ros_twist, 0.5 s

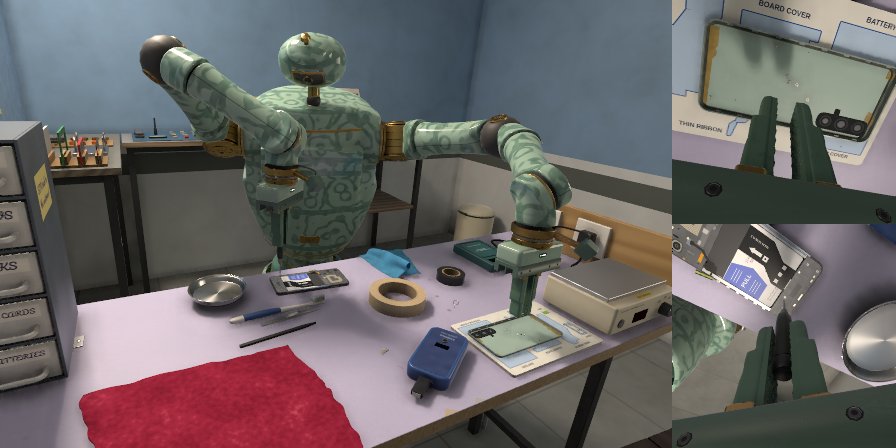R 507 -70 103, 1 -1 -100, 90 -44 1, 11. L 687 360 53, 8 2 -100, 40 -92 1, 12. Base. Camera 1282 -34 419, -94 9 -34, 8 100 5

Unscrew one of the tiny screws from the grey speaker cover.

right_twist: {linear: {x: 0.002, y: -0.001, z: -0.016}, angular: {x: 0.00, y: 0.00, z: 0.00}}
right_gripper: {position: 0.000}
left_twist: {linear: {x: 0.000, y: 0.000, z: 0.000}, angular: {x: 0.00, y: 0.00, z: 0.00}}
left_gripper: {position: 0.012}
cmd_vel: {linear: {x: 0.000, y: 0.000}, angular: {z: 0.000}}
